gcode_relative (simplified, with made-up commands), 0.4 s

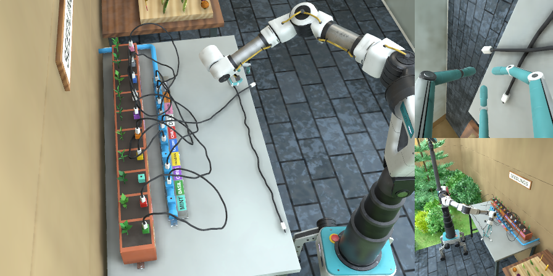R 491 -604 857, -47 -48 -75, 86 -7 -50, 36, tips 0 -24 200, 21 12 200, -21 12 199. Base. Camera 652 889 2294, -1 -62 -78, -100 1 0

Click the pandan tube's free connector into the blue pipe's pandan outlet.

G91 G1 X-1.1 Y-7.3 Z0.8 A6.1 B-13.6 C-17.0 S36.1
